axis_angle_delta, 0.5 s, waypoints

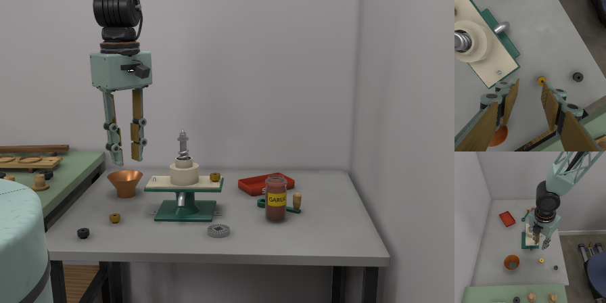R 503 -557 177, 1 0 -100, -3 100 0, 42. Base. Camera -550 45 512, 72 -64 -27, -66 -75 -1

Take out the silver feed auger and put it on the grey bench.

position: -4.3 -8.8 8.9; rotation: 0.00 0.01 -1.00 33.0
base: 0.0 0.0 0.0
